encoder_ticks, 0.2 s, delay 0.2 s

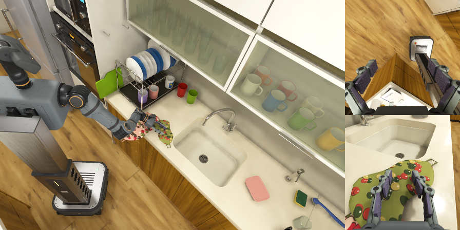R joints -20 42 76 -19 -88 -59, 211 -687 930, -33 -87 -37, -93 36 0, 48. L joints -3 132 120 127 -67 23, 403 338 1271, 0 0 -100, 0 -100 0, 106. Torso joints 887. Camera -605 -552 2213, 60 -13 -79, -2 -99 15
1824,2531,2912,1831,1052,1382,48,2010,3553,3411,3491,1282,2315,106,887

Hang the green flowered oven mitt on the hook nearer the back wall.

1677,2606,2953,1987,1014,1516,47,2007,3560,3410,3497,1285,2313,106,887
